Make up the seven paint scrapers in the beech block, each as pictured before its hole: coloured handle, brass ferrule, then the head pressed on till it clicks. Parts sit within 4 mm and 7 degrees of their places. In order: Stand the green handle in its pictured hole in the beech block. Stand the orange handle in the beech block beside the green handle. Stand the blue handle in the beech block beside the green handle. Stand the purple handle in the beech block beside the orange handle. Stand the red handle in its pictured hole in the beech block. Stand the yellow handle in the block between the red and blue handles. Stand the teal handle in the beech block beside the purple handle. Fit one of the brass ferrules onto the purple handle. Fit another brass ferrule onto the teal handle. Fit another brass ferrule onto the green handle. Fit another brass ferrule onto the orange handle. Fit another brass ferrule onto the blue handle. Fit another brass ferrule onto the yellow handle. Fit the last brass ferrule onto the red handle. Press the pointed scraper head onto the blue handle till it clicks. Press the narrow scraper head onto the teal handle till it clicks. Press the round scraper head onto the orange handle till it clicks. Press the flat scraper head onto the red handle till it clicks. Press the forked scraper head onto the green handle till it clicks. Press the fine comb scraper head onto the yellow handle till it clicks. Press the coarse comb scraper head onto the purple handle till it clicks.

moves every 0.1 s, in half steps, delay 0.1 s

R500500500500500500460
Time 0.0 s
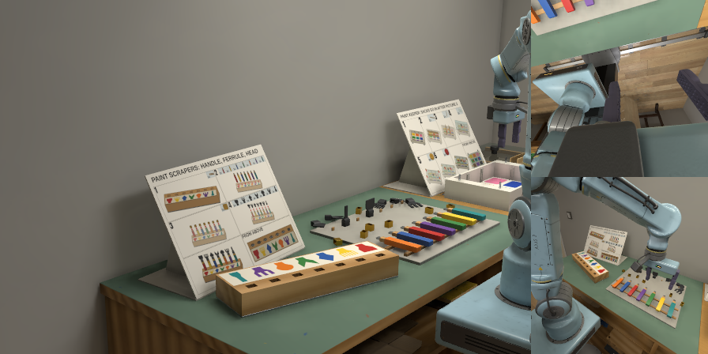C515 R655603710500600501568499573072e650524634

R494510505500500500460
R483524512498500498460
R470544521491500491500
R458562528484500483500
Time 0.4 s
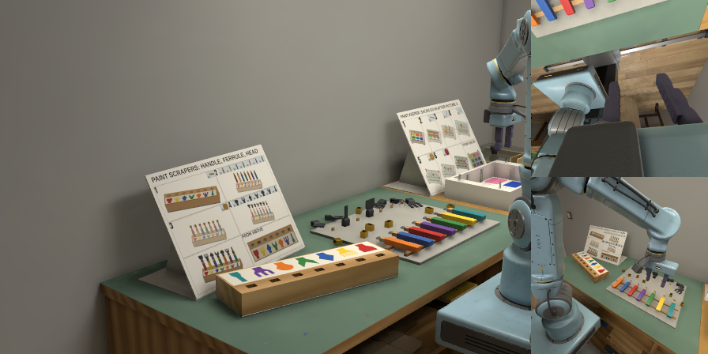C515 R652608713503600498568500573032e648525639

R449576535480500476500
R443586538475500470500
R438592540471500469500
R438594542471500469500
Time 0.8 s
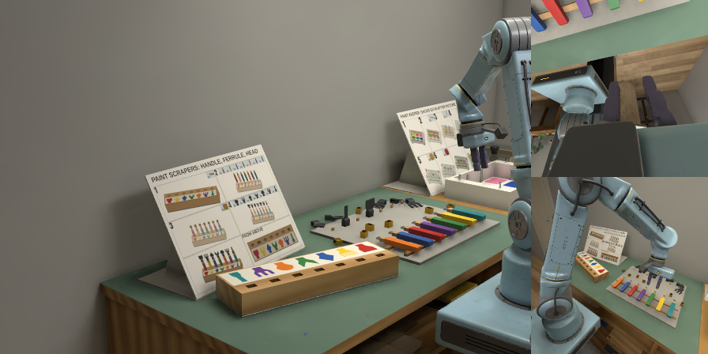C515 R640626721523595479568500573030e637534664

R440592542473500468500
R441586540473500468500
R441584538473500470500
R441584538475500472500
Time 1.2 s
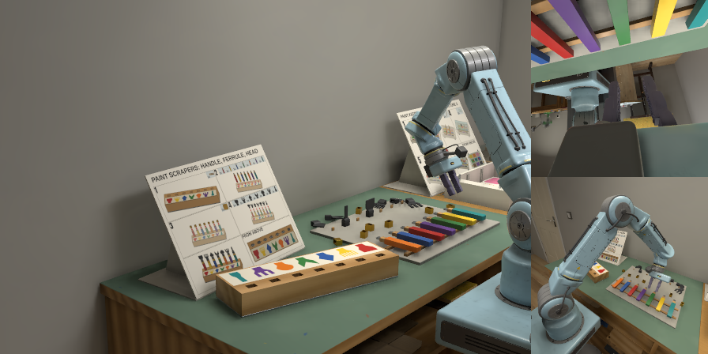C515 R626645730543581460568500573030e619556688

R455578530482500478500
R473572517489500487500
R494554501
R507534491
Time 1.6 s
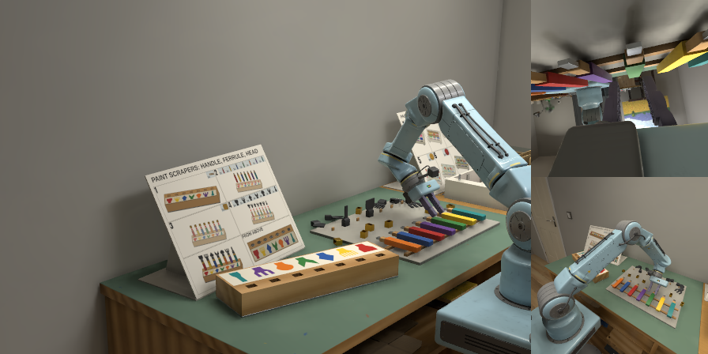C515 R620660734552571452568499573030e610573698

R509518491500500500500
R509518491
hold
hold
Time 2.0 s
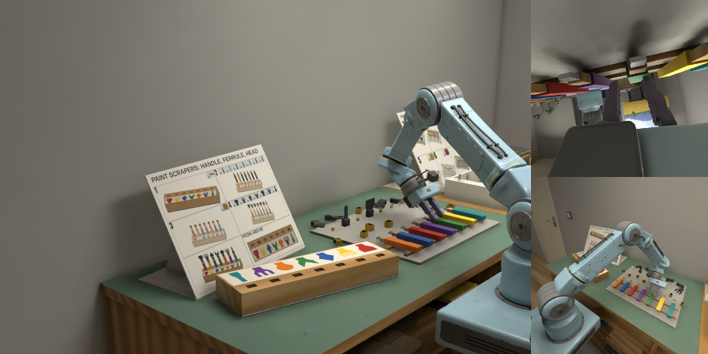C515 R620661734553571454568497574030e609573697

hold
hold
R520522494493502507500
R529528493491502509500
R535536491
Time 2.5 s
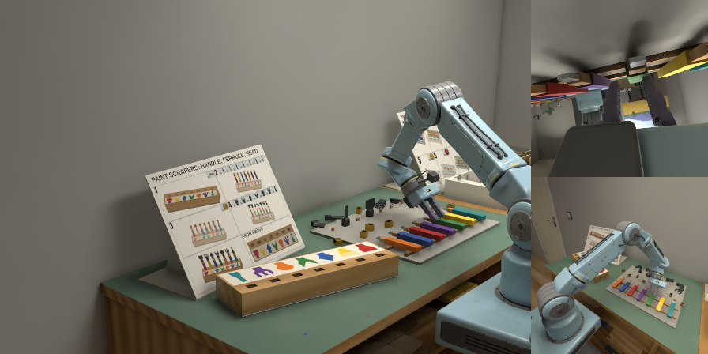C515 R621661734553571454568497574028e610573698

R535542487
R529540483
R511508491496500504500
R507510493
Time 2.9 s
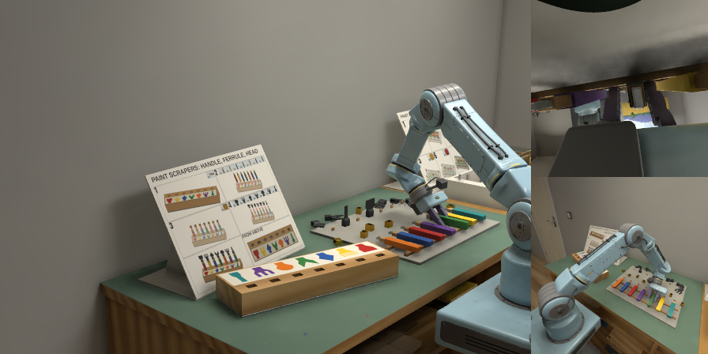C515 R626666733551571452568501573030e612574700

hold
hold
R506510495
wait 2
R498504498
R488494501
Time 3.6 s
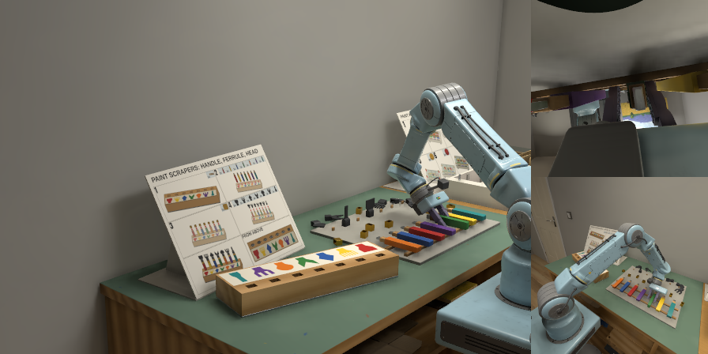C515 R626666732552571452568501574030e612574700

R475476514
R468454527502500504500
R476434526511500513500
R490420521520500522500
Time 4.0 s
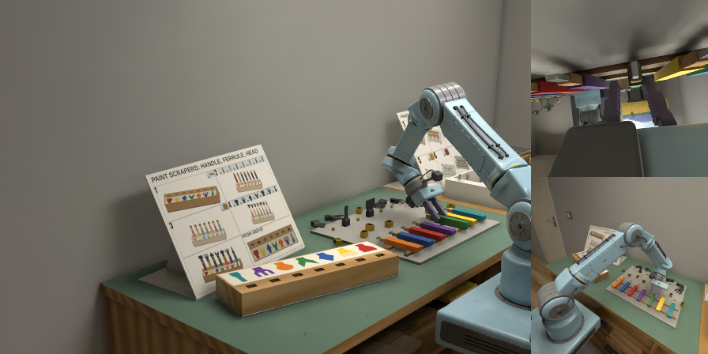C515 R621657737548575454568502574030e613570697

R507416511527502528500
R513418507529502527500
R514436503522500520500
R508458501513500513500
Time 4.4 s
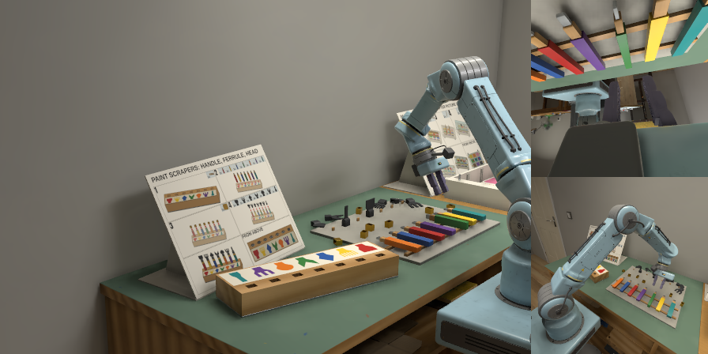C515 R623640738533589470568500573030e623553686

R504480502
hold
hold
R500500500
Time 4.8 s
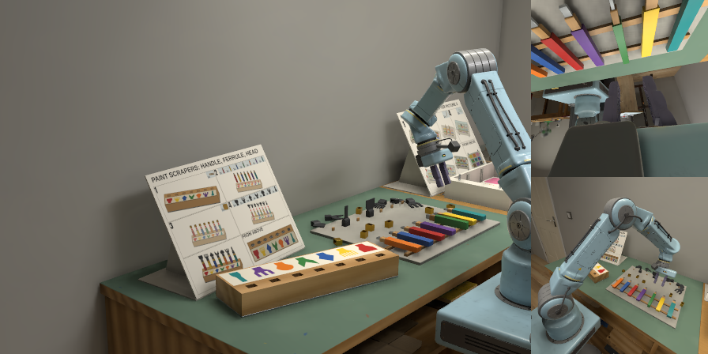C515 R624637739531591472568500573030e624551685

hold
hold
R504486500
R508472499500498502500
R512476501499484510500
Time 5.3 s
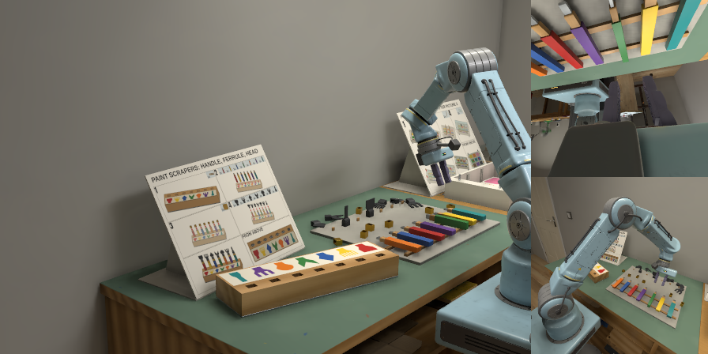C515 R625634738530591472567500574030e625549683

R514492503500470518500
R514500503500460522500
R514504501500454526500
R514506501500452526500
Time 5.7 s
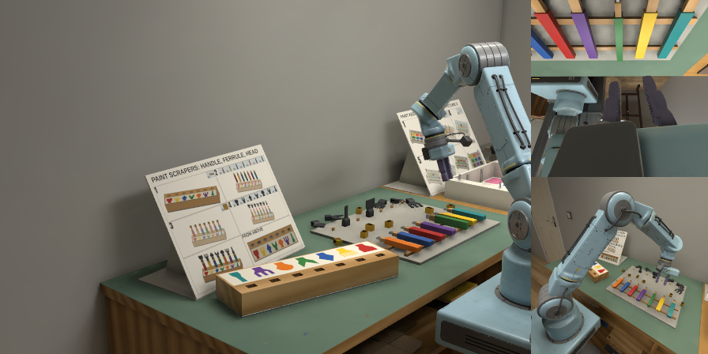C515 R628633739522595479543509590030e632545681

R516508500502450524500
R514508503506450524500
R514508503508450523500
R512508503508450521500
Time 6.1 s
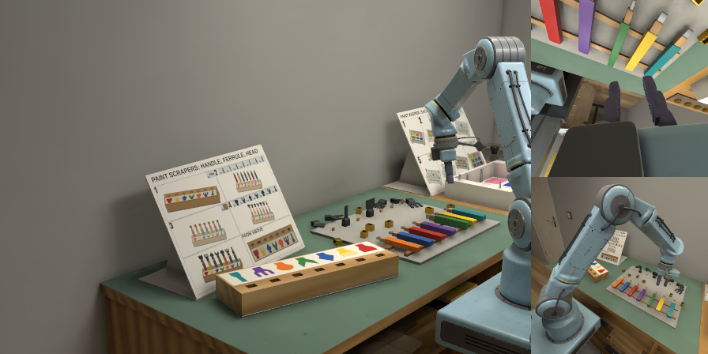C515 R631635739511599490504510599030e640542678

R512508501508452517500
R512506501509456515500
R510504501509464513500
R510506501507474509500
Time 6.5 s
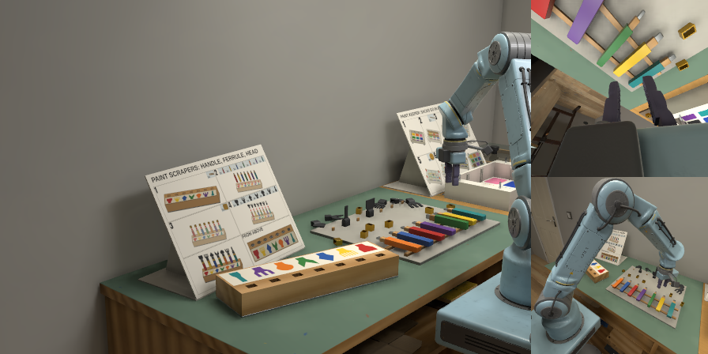C515 R633637739502600499470502595030e647540675

R508506501505482506500
R506502499
R502500500500498502500
hold
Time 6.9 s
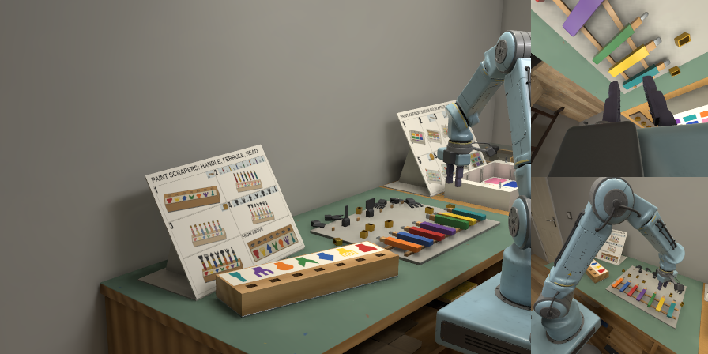C515 R635637740499600501462499593030e650539675

hold
hold
R494502503500510498493
R488502503498520498500
R486502503496532496500
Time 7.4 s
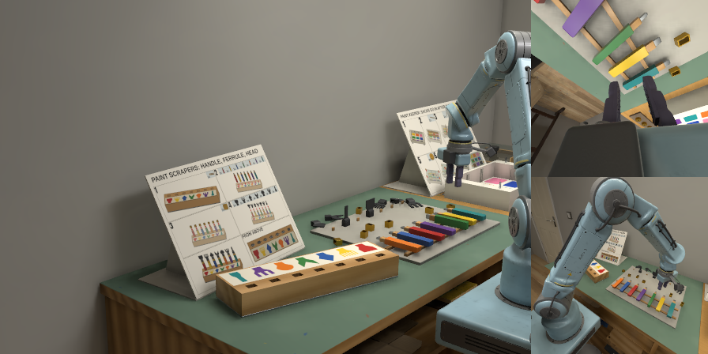C515 R634638740500600500467500594026e648540676

R490502505495544494500
R492504505495552494500
R492504503495558492500
R492504503497560492500
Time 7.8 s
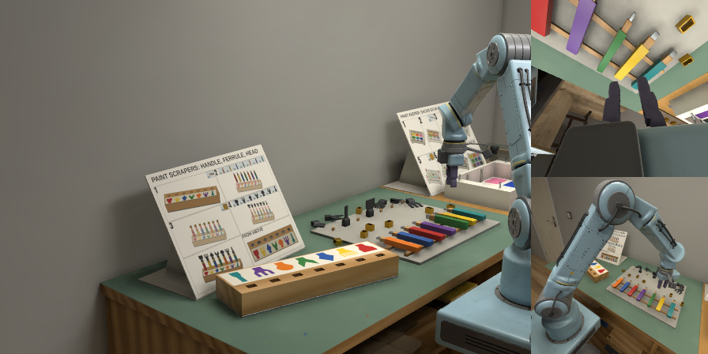C515 R632638741503600496502504600023e643541678

R490506503497560490500
R492506501495558490500
R492508501497558488500
R494508503499560488500
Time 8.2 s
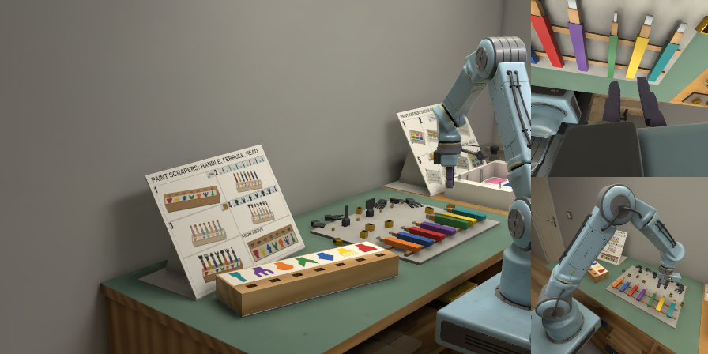C515 R630639741506599491545505589023e637544680

R494508503499560488500
R496508502499560486500
R496508500498560484500
R494508501501558486500
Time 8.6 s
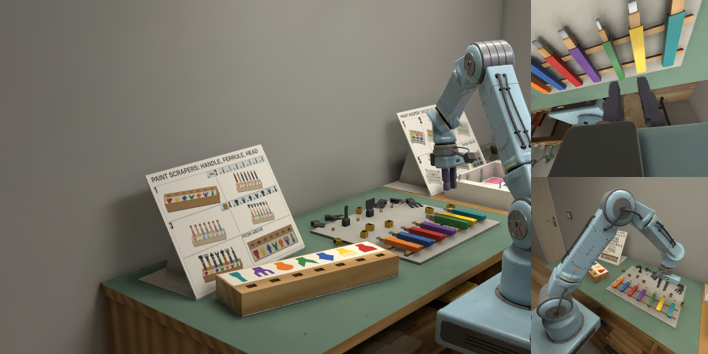C515 R629641742511598486581499559023e630547682

R496510502500558484500
R498510500502558484500
R496510500502556482500
R498508500504556482500
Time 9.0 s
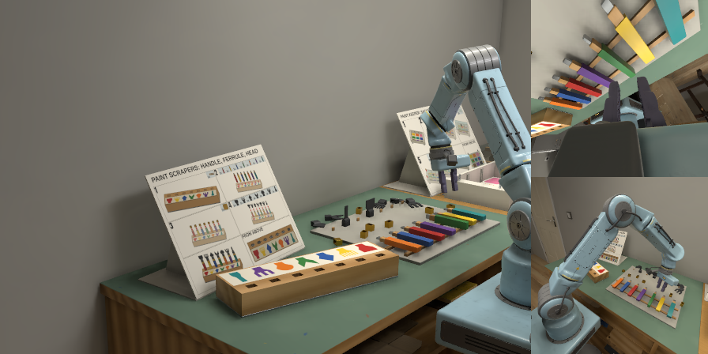C515 R628643742515597482598488518023e624550684

R498510502504558482500
R498510500506556481500
R498510500506556479500
R498510500506556477500
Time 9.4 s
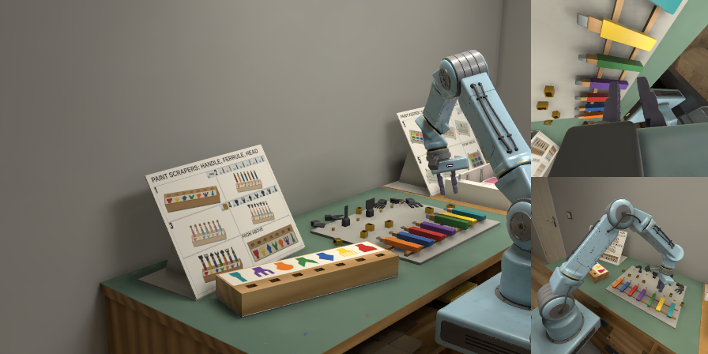C515 R627645742520595478594475476023e617554685

R498510500508558477500
R496510500510556477500
R498510500510554477500
R498510502510554477500
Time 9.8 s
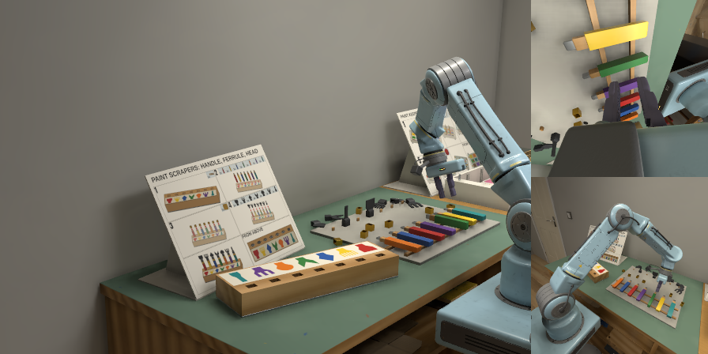C515 R627647742525593473569463437023e609559686

R498510502512554477500
R498510500512554475500
R498510500514552475500
R500510500514552475500
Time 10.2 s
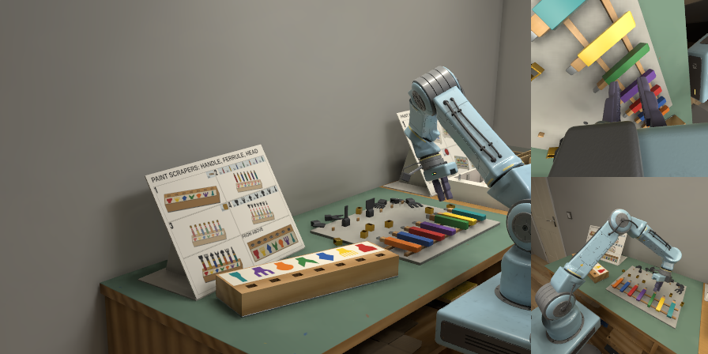C515 R626649742530590470530461413023e601566687

R500510498515552472500
R500510500515552472500
R500510500517552472500
R502510500517552472500
